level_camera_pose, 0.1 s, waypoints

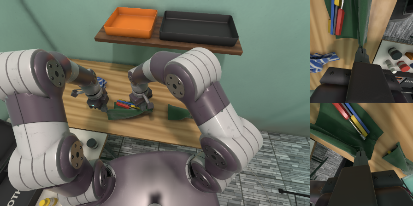R -63 586 367, -1 100 0, 76 1 65, 2. L -262 598 363, 0 100 -1, -16 -1 -99, 2. Base. Head -6 56. Camera 1460, 0 83 56, 100 0 0
R484647342499600500576501565002 L435649341500600499484499401002 B500500500 E500500

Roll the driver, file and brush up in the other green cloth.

R484649335499600500566501575000 L434652335500600499483499401000 E505499
